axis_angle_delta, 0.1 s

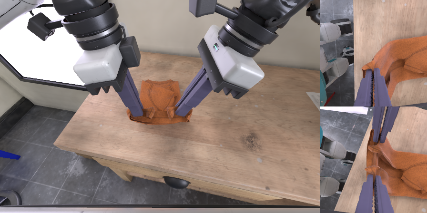R 339 -51 333, -3 37 -93, 100 0 -3, 5. L 339 55 332, -3 -18 -98, 100 0 -3, 4. Base. Head 0 52. Camera 145 0 589, 62 0 -79, 0 -100 0

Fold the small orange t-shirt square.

right position: 1.9 0.0 0.3; rotation: 0.00 1.00 0.00 0.5; gripper: 0.0
left position: 1.9 0.0 0.2; rotation: 0.00 1.00 0.00 0.5; gripper: 0.0
